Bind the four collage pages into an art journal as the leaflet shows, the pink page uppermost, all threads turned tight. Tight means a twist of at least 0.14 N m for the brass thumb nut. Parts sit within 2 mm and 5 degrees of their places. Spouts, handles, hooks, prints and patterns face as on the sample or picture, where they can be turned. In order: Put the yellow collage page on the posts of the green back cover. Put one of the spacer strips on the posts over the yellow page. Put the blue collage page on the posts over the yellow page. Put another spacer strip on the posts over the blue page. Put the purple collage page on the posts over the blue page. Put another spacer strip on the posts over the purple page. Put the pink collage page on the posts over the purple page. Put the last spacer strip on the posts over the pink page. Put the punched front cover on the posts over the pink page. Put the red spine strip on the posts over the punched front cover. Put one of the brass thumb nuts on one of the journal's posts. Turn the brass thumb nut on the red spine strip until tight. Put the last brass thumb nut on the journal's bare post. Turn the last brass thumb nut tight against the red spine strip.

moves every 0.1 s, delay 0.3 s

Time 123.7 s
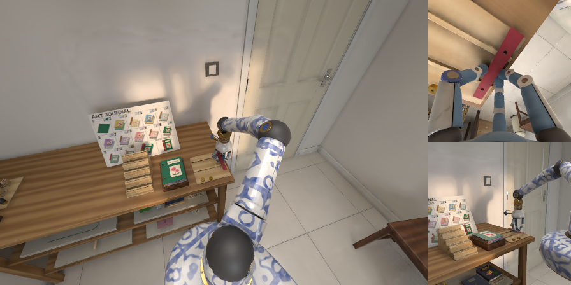C545 R513688410500600500596500529013t500468646i506502647m495502647e545586346

Ri487494492
R500499500
R500498500
R500496499
R499493499
R495488498
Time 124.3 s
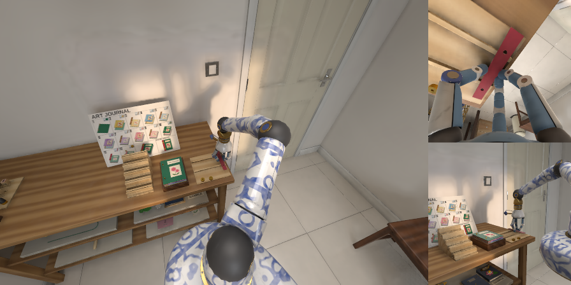C545 R513688410500600500596500529013t500468646i506502647m495502647e545586346

R489485496
R480483493
R471482490
R464483488
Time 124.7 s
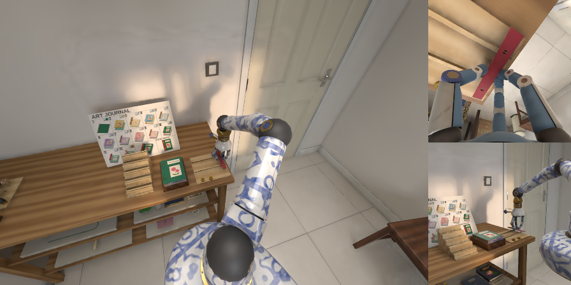C545 R512684409500600500596500529013t500468646i506502647m495502647e545584346

R459484486
R456486485
R455489484
R455492484499500501500
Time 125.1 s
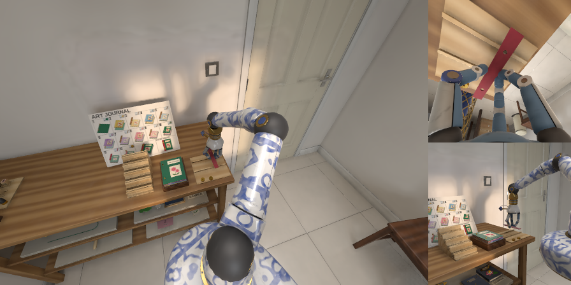C545 R499677405500600501596500529013t500468646i506502647m495502647e540578345

R454495484
R454497484
R454498484
R454498484
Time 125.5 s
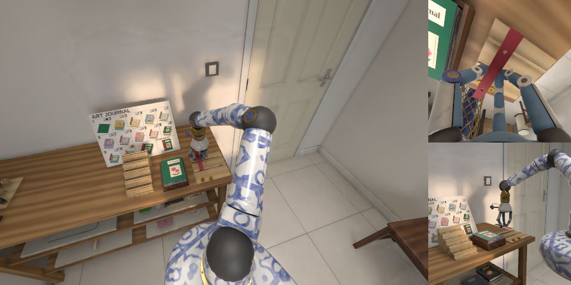C545 R480673398500600500596500528013t500468646i506502647m495502647e531573346

R454499484
R456499484500499501500
R460499485
R467499488
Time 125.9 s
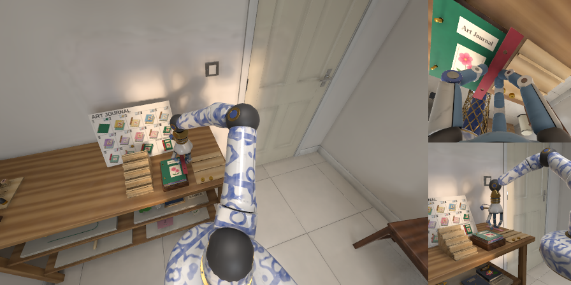C545 R460672392500600500596500528013t500468646i506502647m495502647e519572348

R475499492
R485499495
hold
R499500500
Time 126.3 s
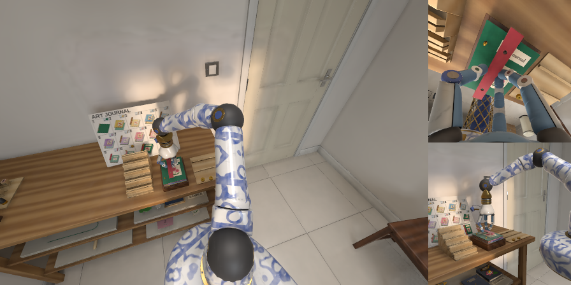C545 R445672386500600500596500529013t500468646i506502647m495502647e509573350

hold
R500500500
R499500498500500501500
R496501495500501502500
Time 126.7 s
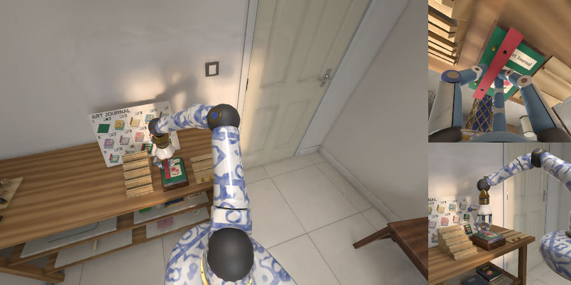C545 R442672385499600500596501529013t500468646i506502647m495502647e506574350

R494502494500501502500
R494503493500500502500
R495503494
R496504496
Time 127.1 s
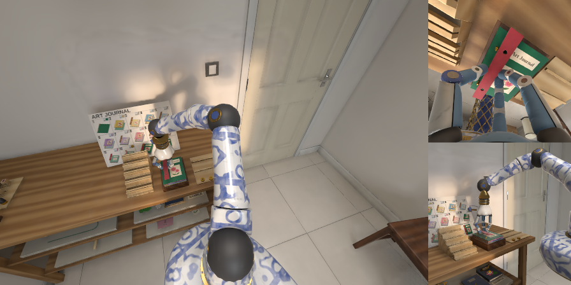C545 R441672384498600500596502528013t500468646i506502647m495502647e506574350

R498505498
R499505499
R499504499501500498500
R499503499501500495500
